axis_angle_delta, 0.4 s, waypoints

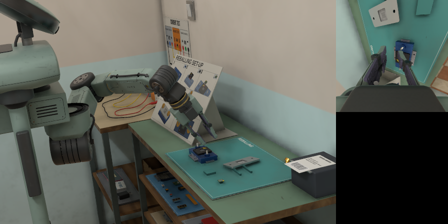R 658 51 91, 51 6 -86, -86 2 -51, 29. Camera 111 -1446 638, 26 92 -27, 95 -30 -11

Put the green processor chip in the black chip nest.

position: -0.9 -15.4 -1.3; rotation: -0.84 0.07 -0.54 10.2
